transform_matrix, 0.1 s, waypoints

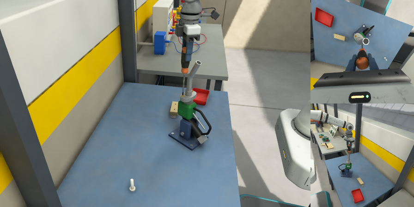R 556 -33 400, 1 0 -100, -44 90 0, 33. Base. Camera 448 816 744, 22 -81 -55, -97 -26 0
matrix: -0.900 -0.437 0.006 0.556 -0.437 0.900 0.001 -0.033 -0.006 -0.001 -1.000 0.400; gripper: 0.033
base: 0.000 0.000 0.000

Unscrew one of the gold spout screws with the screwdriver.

matrix: -0.970 -0.244 0.006 0.556 -0.244 0.970 0.000 -0.033 -0.006 -0.001 -1.000 0.395; gripper: 0.023
